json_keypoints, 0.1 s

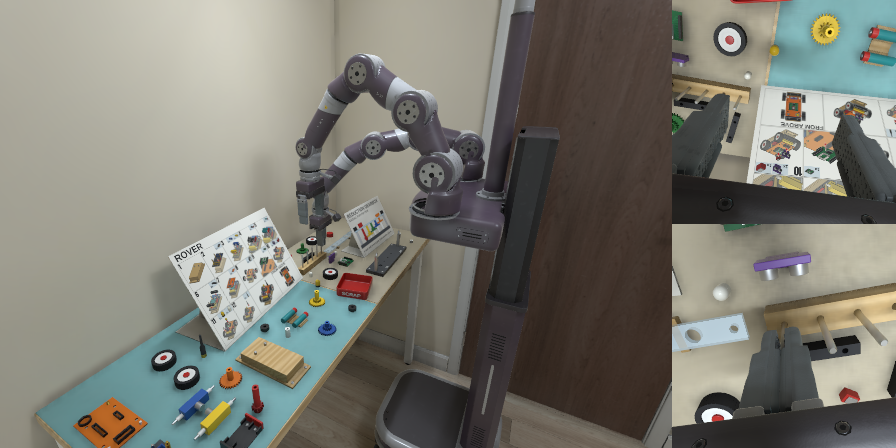R 556 -26 76, 0 0 -100, 0 100 0, 5. L 457 183 282, 0 0 -100, 0 100 0, 82. Base. Camera -136 1054 684, 46 -80 -38, -87 -49 -1
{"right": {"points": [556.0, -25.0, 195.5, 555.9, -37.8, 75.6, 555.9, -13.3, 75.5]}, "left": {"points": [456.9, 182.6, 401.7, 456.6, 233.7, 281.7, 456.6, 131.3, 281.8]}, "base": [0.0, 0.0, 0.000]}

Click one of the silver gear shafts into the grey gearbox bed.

{"right": {"points": [556.4, -25.3, 241.5, 556.0, -35.9, 121.5, 556.0, -15.9, 121.4]}, "left": {"points": [476.2, 162.2, 371.7, 475.8, 193.5, 251.7, 475.8, 131.1, 251.7]}, "base": [0.2, 0.0, 0.000]}
